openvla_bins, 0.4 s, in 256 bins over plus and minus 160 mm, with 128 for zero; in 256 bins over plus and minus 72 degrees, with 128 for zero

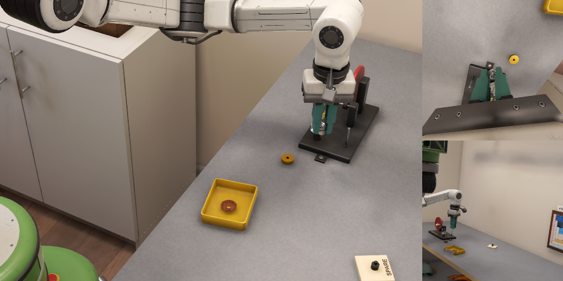R 227 -31 1319, -1 78 63, -100 0 -1, 14. Base. Camera 914, 1 -78 -63

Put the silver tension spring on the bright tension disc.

134 96 169 128 128 128 33 128 128 128
